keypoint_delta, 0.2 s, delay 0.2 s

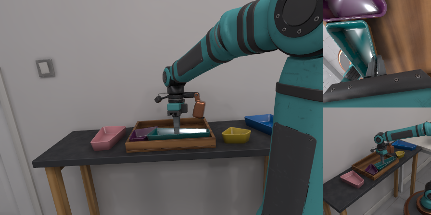R 38 299 752, -4 99 -13, 28 13 95, 4. Camera 348, -2 25 97, 100 9 0

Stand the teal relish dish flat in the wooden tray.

R500508500502500503500499494
